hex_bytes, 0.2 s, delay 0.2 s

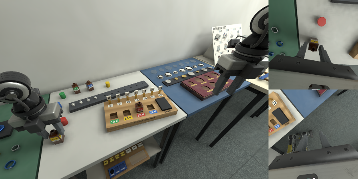R 308 238 287, 0 100 0, 100 0 4, 40. L -290 367 205, 0 100 0, 95 0 30, 40. Base. Camera 1241, 0 63 78, 100 0 0

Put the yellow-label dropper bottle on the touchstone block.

800800800800800800A258027FE80A800800800A29800800800
